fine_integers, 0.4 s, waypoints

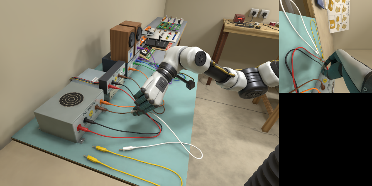R 593 -305 86, 64 -16 -75, 31 95 7, 0, tips 13 36 125, 16 57 126, 6 45 63, -11 43 56, -22 42 51. Base. Camera 700 103 464, -21 -78 -59, -97 22 6
59305,-30543,8648,4124,23835,-632,11,1347,3627,12452,1615,5731,12605,642,4545,6268,-1056,4305,5627,-2224,4160,5089,0,0,0

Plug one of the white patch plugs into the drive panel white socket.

54163,-37270,8876,4237,24723,-404,19,1542,4549,12157,1780,4823,12301,641,4490,6414,-1056,4307,5734,-2126,4160,5146,-1,18,0
